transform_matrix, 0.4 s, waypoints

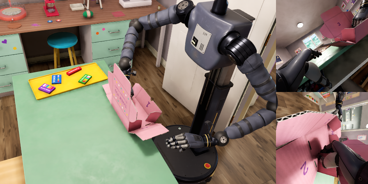R 520 -58 870, 59 19 -78, -31 95 -1, 0, tips 25 48 120, 21 59 125, 4 51 121, -12 54 122, -28 56 109. L 391 315 867, 65 -26 -71, -68 20 -70, 96, tips 15 12 123, 21 -105 124, 4 -106 125, -13 -107 122, -28 -101 104. Base. Camera 943 916 1853, -36 -67 -64, -91 42 7
right matrix: -0.744 -0.310 0.591 0.520 -0.247 0.951 0.189 -0.058 -0.620 -0.005 -0.784 0.870; gripper: 0.000; thumb: 0.025 0.048 0.120; index: 0.021 0.059 0.125; middle: 0.004 0.051 0.121; ring: -0.012 0.054 0.122; little: -0.028 0.056 0.109
left matrix: -0.324 -0.683 0.655 0.391 -0.945 0.203 -0.255 0.315 0.041 -0.702 -0.711 0.867; gripper: 0.096; thumb: 0.015 0.012 0.123; index: 0.021 -0.105 0.124; middle: 0.004 -0.106 0.125; ring: -0.013 -0.107 0.122; little: -0.028 -0.101 0.104
base: 0.000 0.000 0.000

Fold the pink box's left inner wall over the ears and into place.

right matrix: -0.750 -0.320 0.578 0.519 -0.255 0.947 0.193 -0.056 -0.610 -0.003 -0.793 0.856; thumb: 0.021 0.076 0.102; index: 0.019 0.036 0.114; middle: 0.004 0.049 0.120
left matrix: -0.226 -0.713 0.664 0.407 -0.973 0.126 -0.196 0.307 0.056 -0.690 -0.722 0.931; thumb: 0.015 0.011 0.124; little: -0.028 -0.105 0.102
base: 0.000 0.000 -0.001
